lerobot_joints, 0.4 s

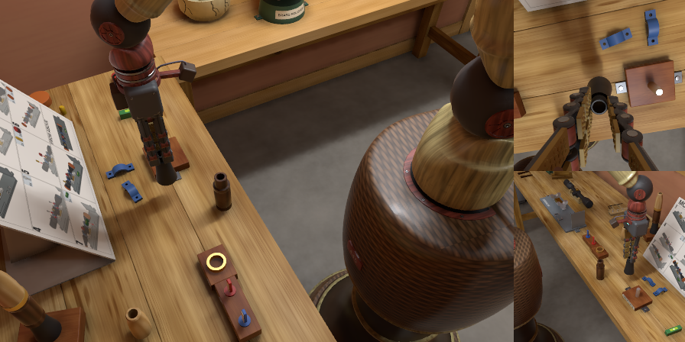R joints 26 12 31 93 1 45 -27, 524 -241 1002, -1 1 -100, 0 -100 -1, 19. Torso joints 261. Camera 521 362 1632, -19 -60 -77, -95 32 -1
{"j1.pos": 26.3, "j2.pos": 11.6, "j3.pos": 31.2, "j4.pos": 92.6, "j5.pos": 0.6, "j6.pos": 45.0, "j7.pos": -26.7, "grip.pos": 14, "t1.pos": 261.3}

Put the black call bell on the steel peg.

{"j1.pos": 31.4, "j2.pos": 14.1, "j3.pos": 29.2, "j4.pos": 88.7, "j5.pos": -0.2, "j6.pos": 48.2, "j7.pos": -31.3, "grip.pos": 9, "t1.pos": 261.3}
